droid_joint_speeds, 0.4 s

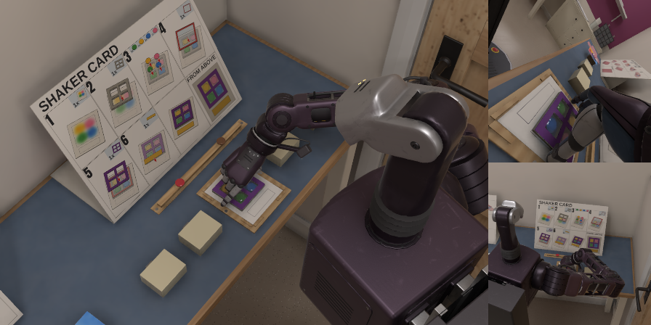R joints 47 42 -73 96 86 -50 -71, 441 -60 18, 24 7 -97, -26 97 1, 61, tips 12 -11 103, 13 89 104, 5 37 62, -8 34 55, -18 32 49. Torso joints 720. Base. Camera -141 367 1150, 45 -34 -82, -60 -80 0

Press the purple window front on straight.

[0.03, 0.01, 0.00, 0.03, 0.00, -0.04, 0.05, 0.24, 0.000, 0.000, 0.000, 0.000, 0.000, 0.000, 0.000, 0.000, 0.000, 0.000, 0.000, 0.000, 0.000, 0.000, 0.000, 0.000, 0.000, 0.000, 0.000]
